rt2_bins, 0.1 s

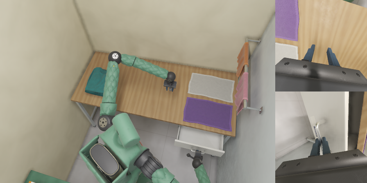R 543 -367 730, 62 36 -70, 61 35 71, 10. L 731 154 1051, 0 0 -100, -50 87 0, 41. Base. Camera -103 -501 2698, 31 44 -84, 72 -69 -10

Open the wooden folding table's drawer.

0 125 126 128 128 128 128 255 128 128 128 128 128 128 160 128 128 128
